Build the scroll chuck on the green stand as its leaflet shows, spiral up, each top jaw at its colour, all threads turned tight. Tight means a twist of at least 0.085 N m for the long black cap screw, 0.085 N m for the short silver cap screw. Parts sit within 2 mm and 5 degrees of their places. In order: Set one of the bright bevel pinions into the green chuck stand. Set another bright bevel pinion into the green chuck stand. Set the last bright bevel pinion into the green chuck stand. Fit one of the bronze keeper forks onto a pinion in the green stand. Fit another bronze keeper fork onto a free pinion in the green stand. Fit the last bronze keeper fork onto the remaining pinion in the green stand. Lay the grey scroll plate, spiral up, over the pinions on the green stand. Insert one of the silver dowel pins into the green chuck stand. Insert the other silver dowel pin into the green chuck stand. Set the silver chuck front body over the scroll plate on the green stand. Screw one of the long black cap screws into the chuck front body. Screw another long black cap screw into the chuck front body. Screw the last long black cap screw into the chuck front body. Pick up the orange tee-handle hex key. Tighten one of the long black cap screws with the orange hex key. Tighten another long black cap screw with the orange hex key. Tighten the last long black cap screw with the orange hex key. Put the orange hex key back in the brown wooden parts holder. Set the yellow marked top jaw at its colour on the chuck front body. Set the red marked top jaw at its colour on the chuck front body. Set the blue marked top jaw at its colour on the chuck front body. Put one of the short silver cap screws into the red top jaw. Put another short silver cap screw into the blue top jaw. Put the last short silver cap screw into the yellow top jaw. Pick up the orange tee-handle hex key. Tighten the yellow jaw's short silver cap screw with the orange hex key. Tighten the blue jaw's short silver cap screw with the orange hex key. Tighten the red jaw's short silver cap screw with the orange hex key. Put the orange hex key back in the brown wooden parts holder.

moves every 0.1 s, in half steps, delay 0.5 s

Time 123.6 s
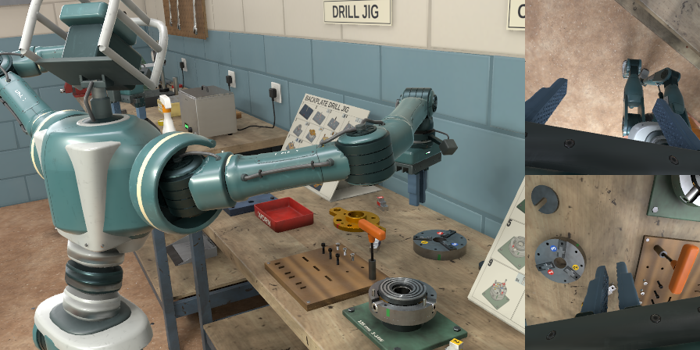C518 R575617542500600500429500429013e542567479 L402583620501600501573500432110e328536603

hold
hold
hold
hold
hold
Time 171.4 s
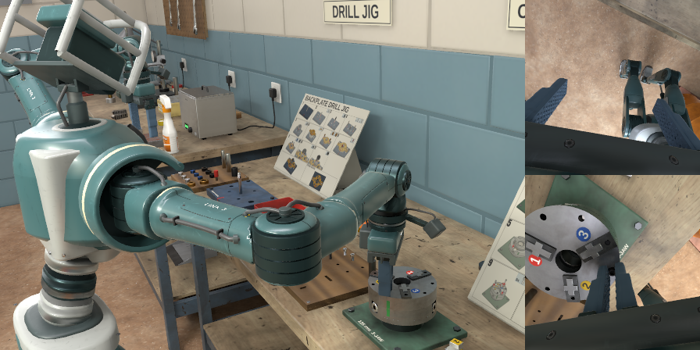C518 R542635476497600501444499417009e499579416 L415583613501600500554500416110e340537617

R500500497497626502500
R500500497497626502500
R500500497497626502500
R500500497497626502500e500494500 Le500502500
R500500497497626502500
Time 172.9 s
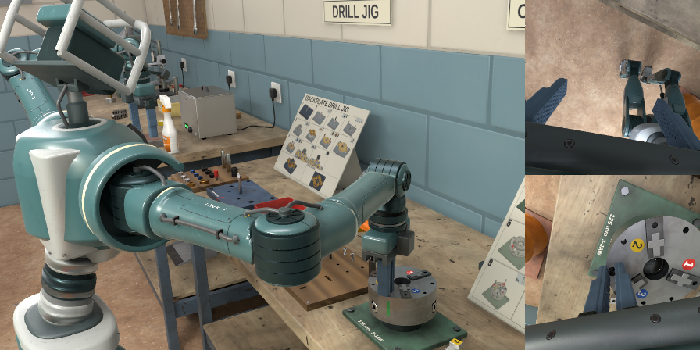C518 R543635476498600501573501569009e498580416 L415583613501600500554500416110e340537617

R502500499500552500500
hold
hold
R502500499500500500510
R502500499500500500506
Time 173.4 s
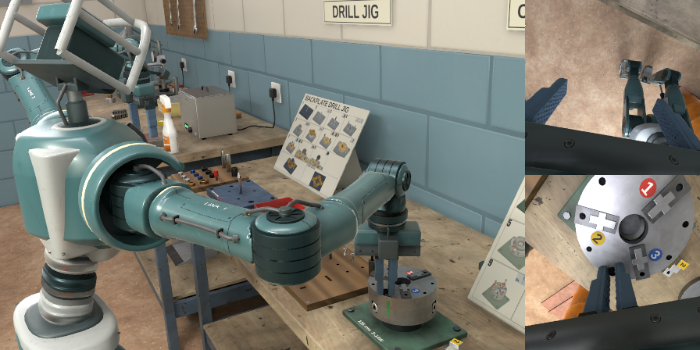C518 R543635476497600501595503470009e499579416 L415583613501600500554500416110e340536617

hold
R498500501500498500500
R498500501500490500500
R500500500500450500500
R500500500502404499500
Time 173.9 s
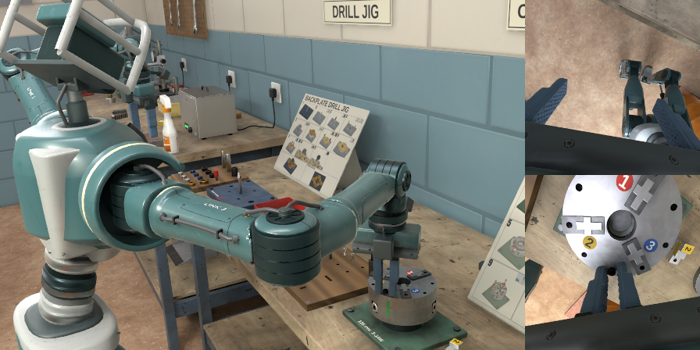C518 R543636476498600501593503463019e498579416 L415583613501600500554500416110e340536617

R500500500503380498500
R500500500503374498500e500494500 Le500502500
R500500500500374497500
R500500500500374497500
R500500500502376499500
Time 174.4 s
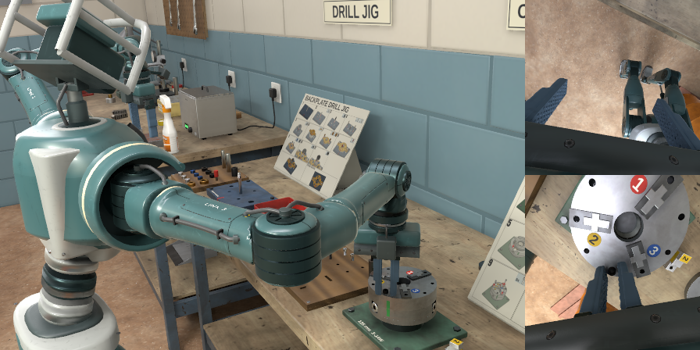C518 R543635476497600501600503496015e499580416 L415583613501600500554500416110e340536617

R500500500502374499500
R500500500503374498500
R500500500503374498500
R500500500502374499500
R500500500502374499500e502496499
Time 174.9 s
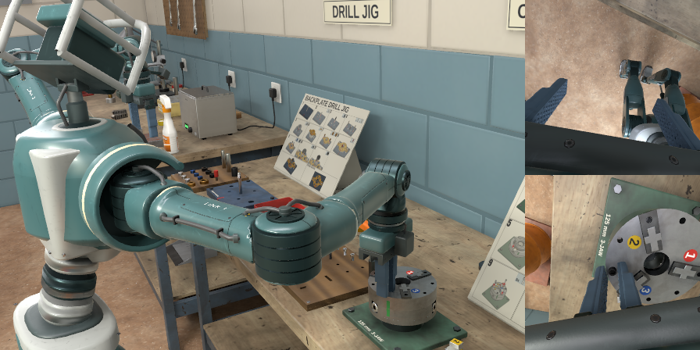C518 R543636476497600500547501588015e499579416 L415583613501600500554500416110e340537617

R500500500503374498500
R500500500503374498500
R500502500502374499500
R500500500502374499500
R500498500502374499500
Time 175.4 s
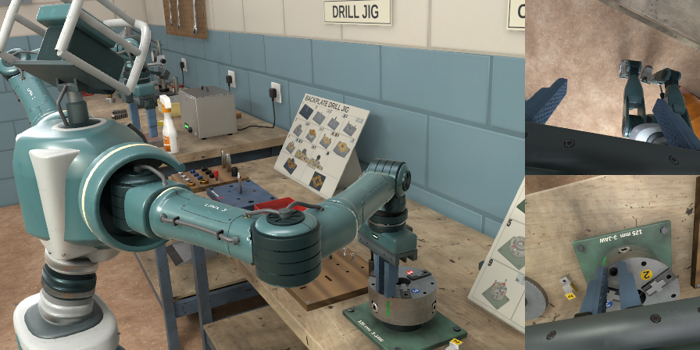C518 R543636476497600500441498581015e499579416 L415583613501600500554500416110e340537617

R500500500502376499500
R500500500503376498500e500494500 Le500502500
R500500500503374498500
R500500500503374498500
R500502500502374499500
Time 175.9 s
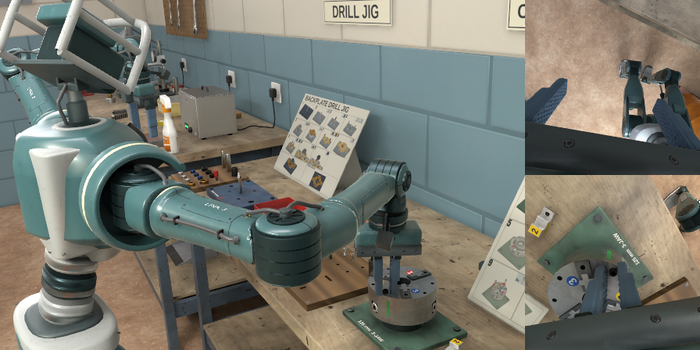C518 R543635476497600500402498481015e499580416 L415583613501600500554500416110e340536617

R502500499502374499500
R500500500502376499500
R500500500502374499500
R500500500503382498500
R500500500502424499500
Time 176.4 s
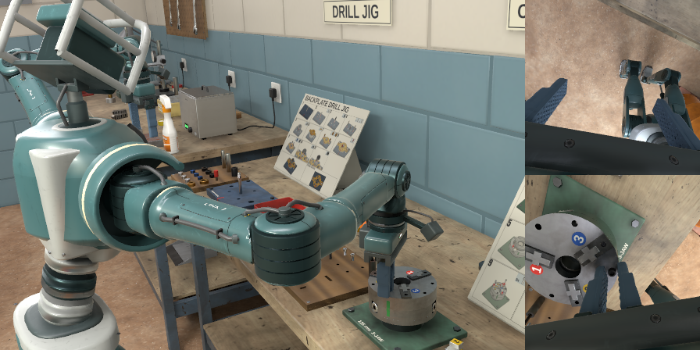C518 R543636476498600501474500403015e498579416 L415583613501600500554500416110e340537617

R500500500500470500500
hold
hold
R500500500500502500485
hold
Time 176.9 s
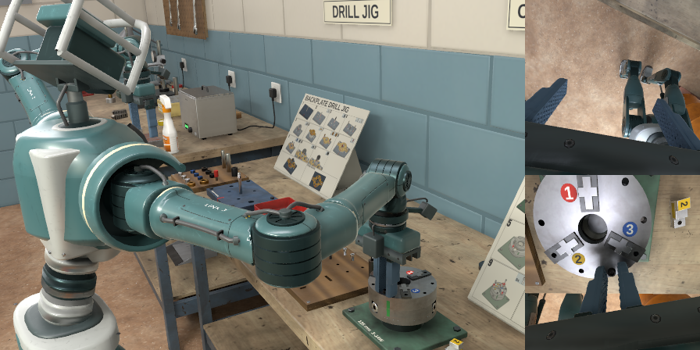C518 R543636476497600501566502425015e498580416 L415583613501600500554500416110e340537617

hold
hold
R502500499499508498500
R502500499499550498500e499492498 Le500502500
R502500499498594501500
R502500499498620501500
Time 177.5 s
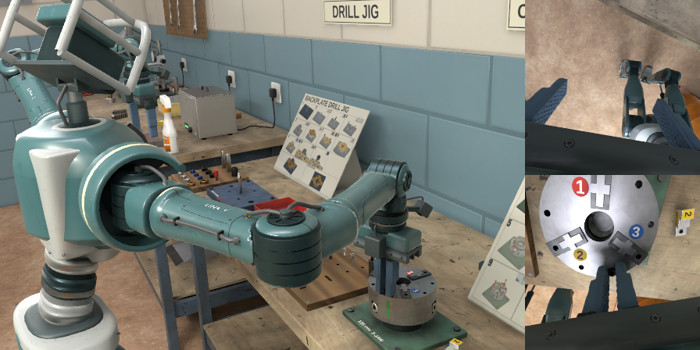C518 R543636476497600501568502426009e499580416 L415583613501600500554500416110e340537617

R502500499498626501500
R502500499498628501500
R502500499497628502500
R502500499497626502500
R502500499497626502500
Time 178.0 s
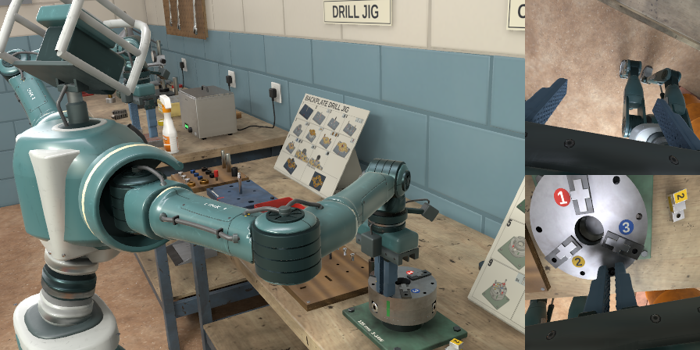C518 R543636476497600501530501405009e499579416 L415583613501600500554500416110e340537617

R502500499497626500500e499494498 Le499500498
R502500499497626500500
R502500499498626501500
R502500499497626502500
R502500499497626502500
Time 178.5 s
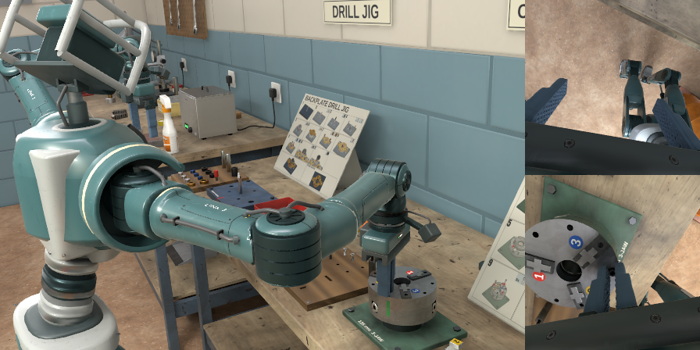C518 R543636476497600501427498432009e499580416 L415583613501600500554500416110e340537617

R502500499497626502500
R502500499498624501500
R502500499498626501500e500496497
R502500499498626501500
R502500499497626502500
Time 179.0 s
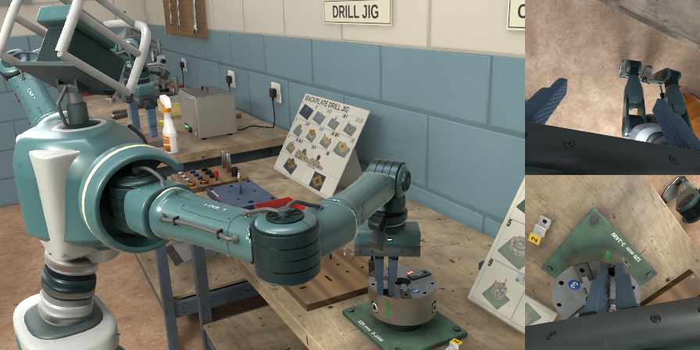C518 R543636476497600501407497537009e499579416 L415583613501600500554500416110e340537617

R502500499497626502500
R502500499497624502500
R502500499496626501500
R502500499497626502500
R502500499497626502500e500494500 Le500502500
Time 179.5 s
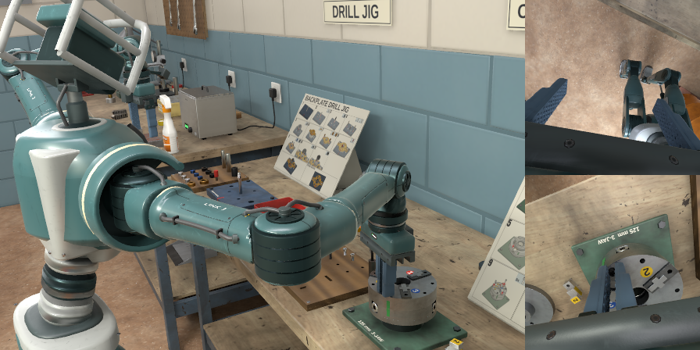C518 R543636476498600501492498600009e498579416 L415583613501600500554500416110e340537617

R502500499498626501500
R502500499497626502500
R500500497497616502500
R502500499498576501500
hold
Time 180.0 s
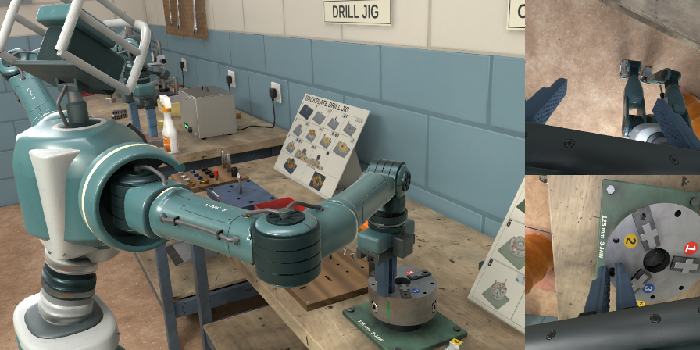C518 R543636476497600501586502551009e499579416 L415583613501600500554500416110e340537617

R502500499500506500500
hold
hold
R500500497500498500510
R500500497500498500507
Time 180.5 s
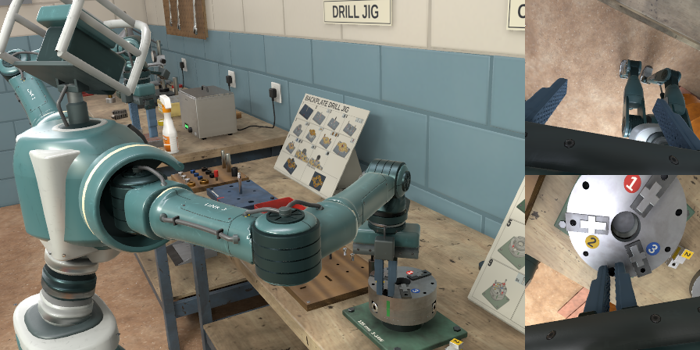C518 R543636476498600501593502464009e499579416 L415583613501600500554500416110e340537617

hold
hold
hold
hold
R500488500500500500503
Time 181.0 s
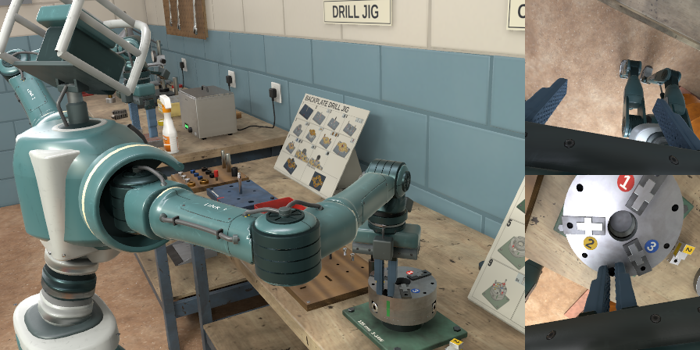C518 R543636476498600501593502464015e498579416 L415583613501600500554500416110e340537617

R498476504500496500500
R496462518500478500500
R492456537499454498500
R488464562499422498500e529488538
R483478583499398498500e539486551
R481486592499386498500
R480486593499384498500
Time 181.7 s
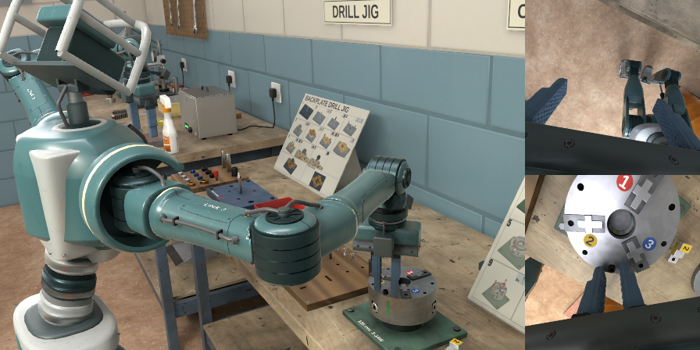C518 R542633476498600501594502466019e499579417 L415583613501600500554500416110e340537617

R480486593500384500500
R481486592500384500500
R481488592502384499500e530486574
R481486592502382499500e527488576
R480484593502382499500e523490577
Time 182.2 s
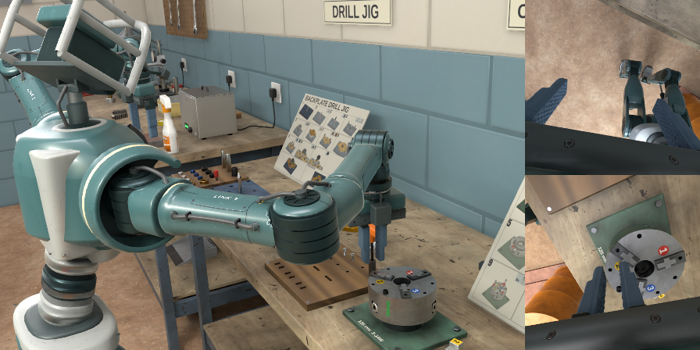C518 R539625495499600499590502544019e508576430 L415583613501600500554500416110e340537617

R480486593500384500500
R481492592500384500500
R481502592500384500500
R484538588500390500500
R485572582500398500500
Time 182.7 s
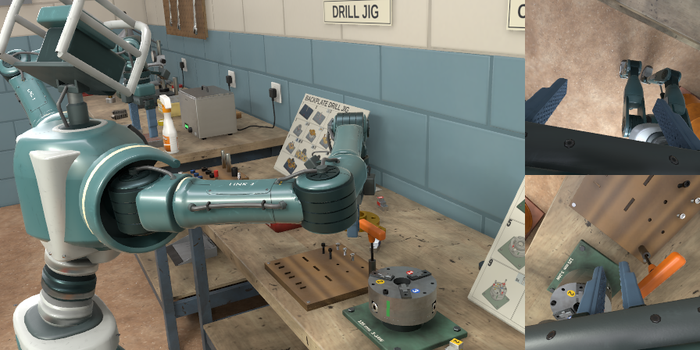C518 R534622519500600499506501600019e516574450 L415583613501600500554500416110e340537617

R486590571501410502500
R488586560503424500500
R492576540502448499500
R495564521502472499500
R500546507
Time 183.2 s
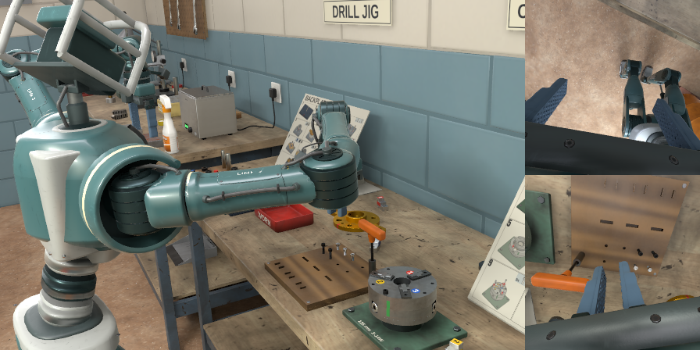C518 R529625543500600499419501558019e519577471 L415583613501600500554500416110e340537617

R501528502500498500500
R500512500
hold
hold
hold
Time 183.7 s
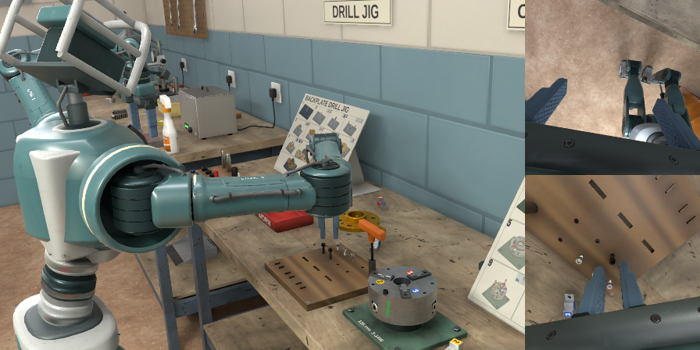C518 R526645554499600499401500512019e518585480 L415583613501600500554500416110e340537617

R502508499
R502516499
R502518499
R501514502
hold
R500504500
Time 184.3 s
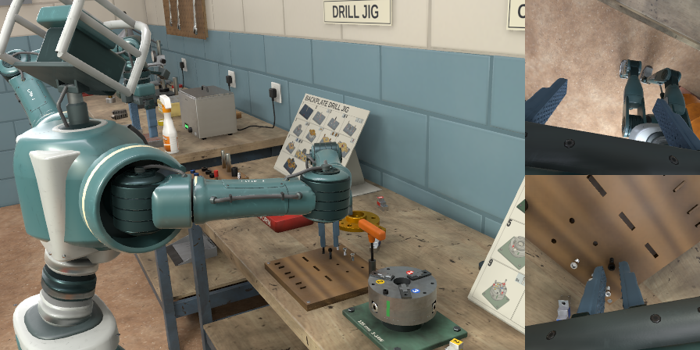C518 R526647554500600499401500512019e518586480 L415583613501600500554500416110e340537617

hold
hold
R498500501501500502481
hold
R500500500
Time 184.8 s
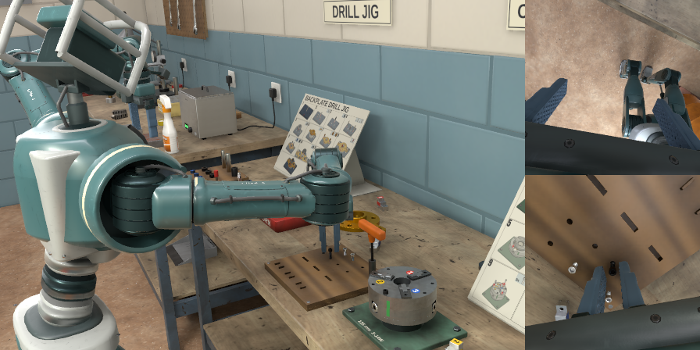C518 R527651554500600499401500512019e517588480 L415583613501600500554500416110e340537617

hold
hold
hold
hold
hold
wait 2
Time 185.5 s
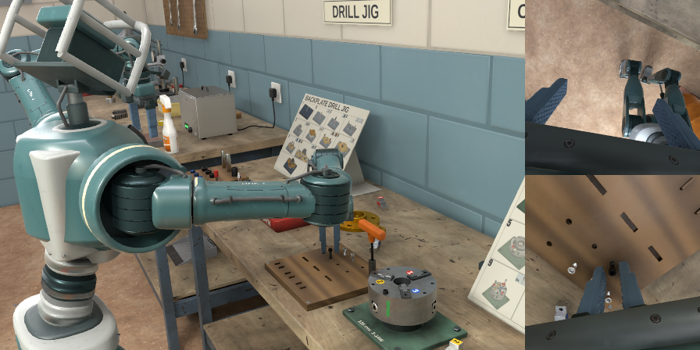C518 R527651554499600500401499512016e517588480 L415583613501600500554500416110e340537617

R500488500
R500472500
R500444497
R503422493499496498500
R513402476499480498500e505448477
R522394455500464500500e504446458
R531394436500450500500e502448444
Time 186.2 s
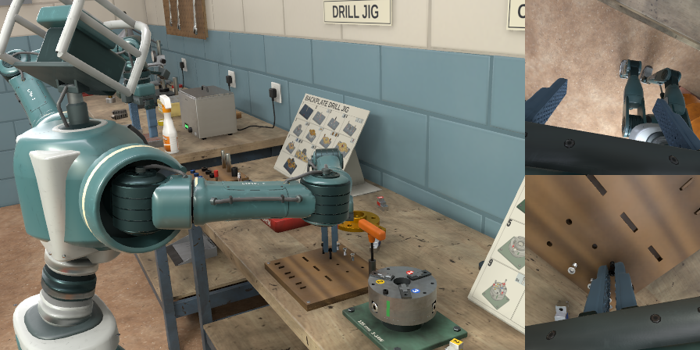C518 R527649554499600500401499512009e517587480 L415583613501600500554500416110e340537617

R538404426500440500500
R545422414498428501500
R551444403498420501500
R559470392499412498500
R561492388499406498500
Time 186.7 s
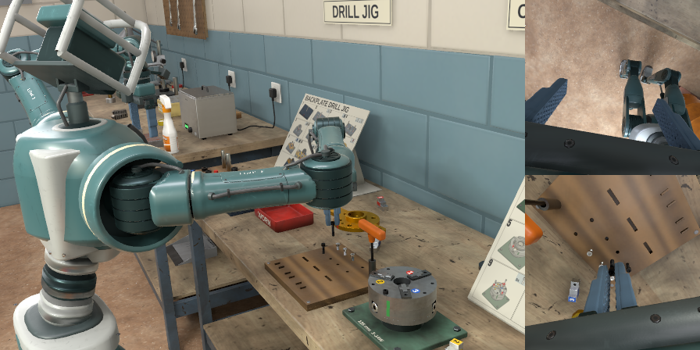C518 R530627548500600500400500495009e519575472 L415583613501600500554500416110e340537617

R561508388500404500500
R561516388500406500500
R561524388499406498500
R560528391499406498500
R556530399497412500500e479504453
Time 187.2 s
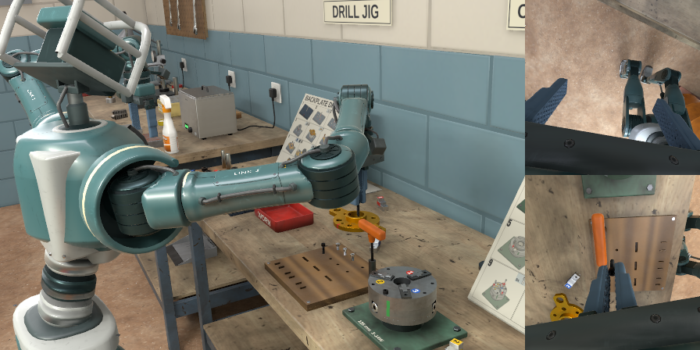C518 R543611523500600500427500432009e517571452 L415583613501600500554500416110e340537617

R550530411499422498500 Le499492496
R535536436499444498500
R521544461500466500500
R510540483498484501500
R503526498
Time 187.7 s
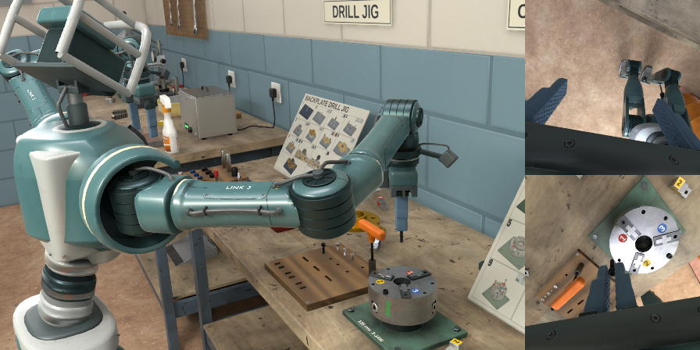C518 R559617494499600500501500400009e512575436 L415583613501600500554500416110e340537617

R501512502
R498504501
hold
hold
R500504500502500499500
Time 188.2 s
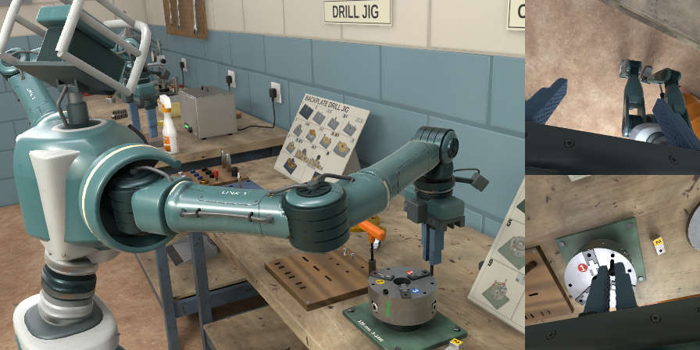C518 R565626482499600499536500407009e510577433 L415583613501600500554500416110e340536616

R500508500
R500512500500500497500
R500514500
hold
hold
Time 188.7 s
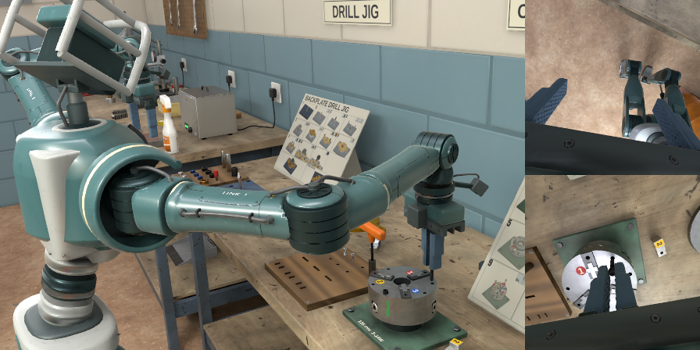C518 R565627482499600500536500407009e510577432 L415583613501600500554500416110e340536616

hold
R500504500
R500512500
R500520500
R500524500
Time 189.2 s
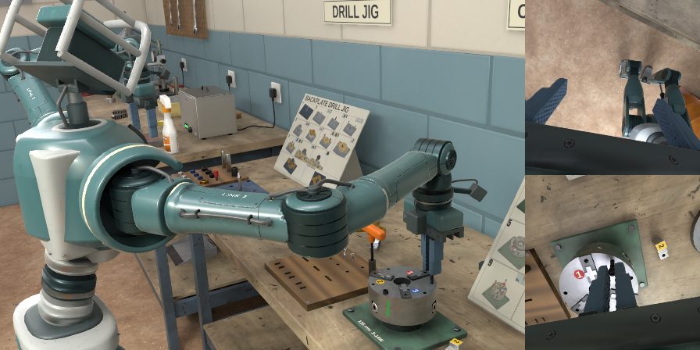C518 R565630482500600500536500407009e509578432 L415583613501600500554500416110e340536616

R500522500
R500514500
R500506500
hold
hold
R501500504501548502500
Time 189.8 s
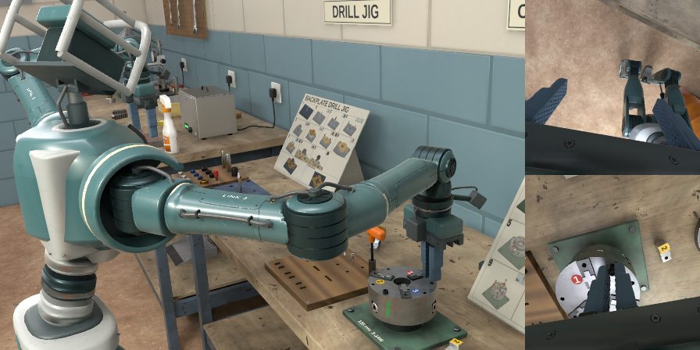C518 R565634482500600500536500407009e509579432 L415583613501600500554500416110e340536616

R502500506503596500500
R502500506503618500500
R502500506503620500500
R501500504503622500500
R501500504503622500500
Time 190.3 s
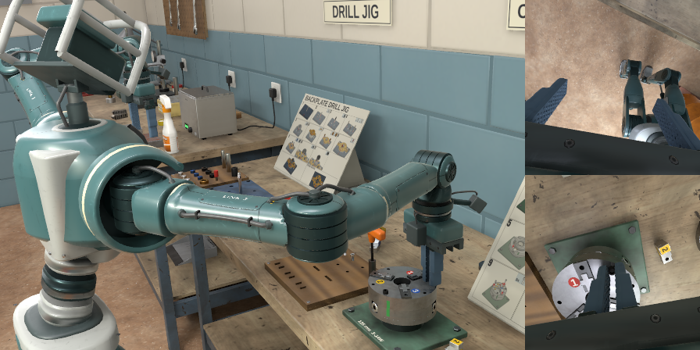C518 R565635482500600500525500403009e509580432 L415583613501600500554500416110e340536616

R501500504503624500500
R501500504503622500500
R500500503503622500500
R500500503503622500500e502494499
R500500503501622502500
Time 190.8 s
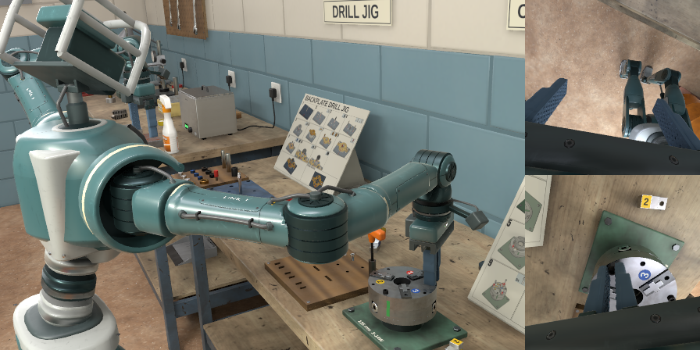C518 R565635482500600500427500431009e510581432 L415583613501600500554500416110e340536616

R497500502502622503500
R497500502502622503500
R497500502503622500500
R495500503501622502500
R495500503502622503500
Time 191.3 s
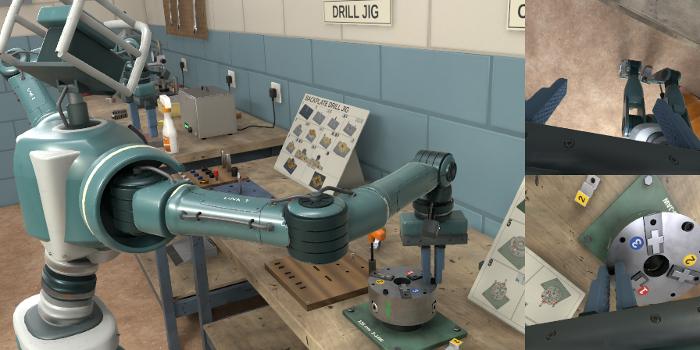C518 R566635482501600500405501532009e510580432 L415583613501600500554500416110e340537616

R493500505502622503500
R493500505502622503500
R495500506502622503500e501494502
R495500506504620502500
R496500508504622502500
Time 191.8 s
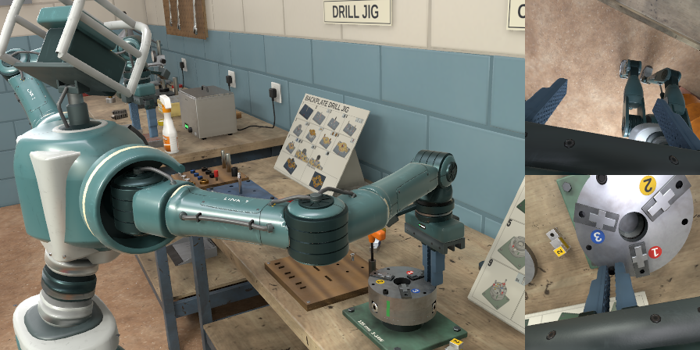C518 R566635482501600500484501599009e510581432 L415583612501600500554500416110e340537616

R496500508504622502500
R496500508504622502500
R497500510504620502500
R497500510504620502500
R499500508504614502500
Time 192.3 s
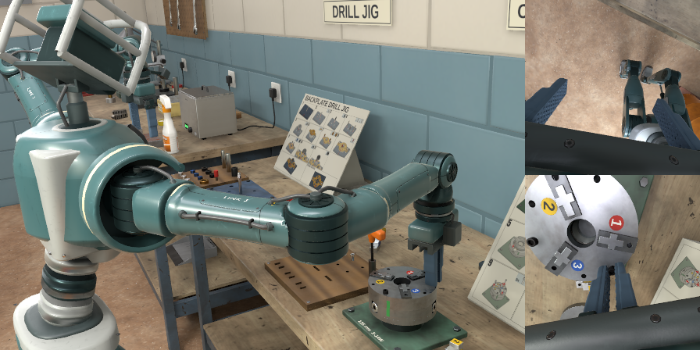C518 R566635481501600499580500560009e509581432 L415583612501600500554500416110e340536616

R499500508503574500500
R499500508503530500500
hold
hold
R499500508503498500510
